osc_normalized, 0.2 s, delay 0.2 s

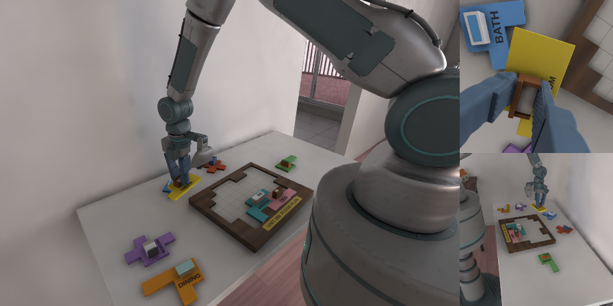R 587 -41 880, 0 0 -100, -100 4 0, 23. Base. Camera 141 442 1331, 43 -77 -48, -87 -49 0

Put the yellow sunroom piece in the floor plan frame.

[-0.227, -0.234, -0.001, 0.003, -0.002, -0.132, 0.99, 0.000, 0.000, 0.000]
